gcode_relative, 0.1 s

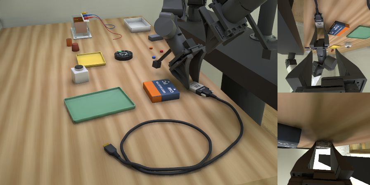R 276 79 774, -26 69 -68, -94 -35 1, 39. L 266 186 936, 19 -69 -70, 94 33 -7, 64. Camera 723 853 1230, -29 -83 -48, -94 34 -2

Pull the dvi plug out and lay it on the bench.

T1 G91 G1 X0.7 Y-2.9 Z8.3 A-1.0 B0.7 C0.0 S29.3
